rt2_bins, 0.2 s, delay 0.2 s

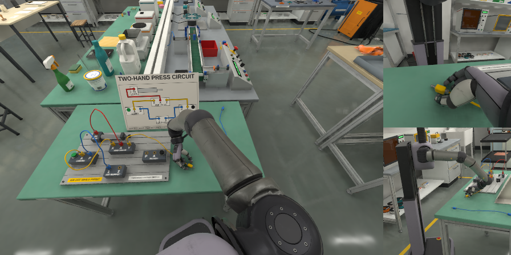R 383 -146 11, -59 -40 -70, -56 83 0, 16, tips 13 19 104, 13 59 105, 5 36 62, -8 34 55. Base. Camera 119 -34 668, 55 -27 -79, -44 -90 0

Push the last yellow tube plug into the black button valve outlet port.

0 128 128 128 128 128 128 225 128 129 128 127 127 128 128 128 128 128 128 128 128 128 128
